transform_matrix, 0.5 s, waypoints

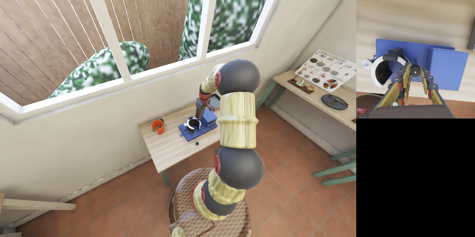R 538 -223 148, 1 0 -100, 26 -97 1, 23. Camera 47 161 923, 55 -23 -80, -38 -93 0
matrix: 0.965 0.262 0.012 0.538 0.262 -0.965 -0.003 -0.223 0.011 0.006 -1.000 0.148; gripper: 0.023

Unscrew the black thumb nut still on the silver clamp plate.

matrix: 0.097 0.995 0.007 0.537 0.995 -0.097 -0.002 -0.224 -0.001 0.007 -1.000 0.148; gripper: 0.018
